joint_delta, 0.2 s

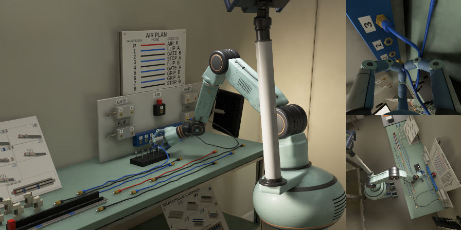R joints 11 45 105 136 48 63, 660 -2 53, 83 36 -43, -56 53 -63, 8, tips 0 -11 130, 11 4 132, -12 4 132. Torso joints 275. Base. Camera -790 1548 659, 63 -74 -21, -76 -65 1

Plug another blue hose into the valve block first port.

R500502499501501499492t500505497i487495491m513495491 B500500500
